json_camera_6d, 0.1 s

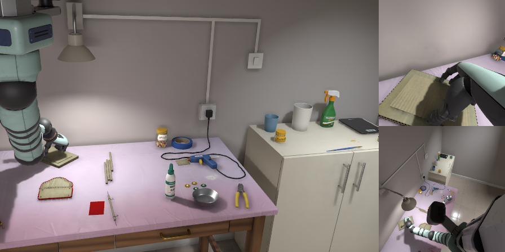R -648 123 1788, -36 78 52, 56 -27 79, 52, tips 17 -1 124, 24 86 126, 5 45 63, -12 43 56, -28 40 51. Base. Camera 860, 6 -92 -38
{"arm": {"position": [-0.648, 0.123, 1.788], "rotation": [-0.749, -0.570, 0.339, 0.559, -0.267, 0.785], "gripper": 0.052, "thumb": [0.017, -0.001, 0.124], "index": [0.024, 0.086, 0.126], "middle": [0.005, 0.045, 0.063], "ring": [-0.012, 0.043, 0.056], "little": [-0.028, 0.040, 0.051]}, "base": [0.000, 0.000, 0.000]}

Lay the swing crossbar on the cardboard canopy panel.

{"arm": {"position": [-0.647, 0.113, 1.784], "rotation": [-0.750, -0.569, 0.338, 0.558, -0.269, 0.785], "gripper": 0.056, "thumb": [0.016, -0.003, 0.124], "index": [0.025, 0.093, 0.126], "middle": [0.005, 0.043, 0.070], "ring": [-0.012, 0.042, 0.061], "little": [-0.028, 0.039, 0.055]}, "base": [0.000, 0.000, 0.000]}
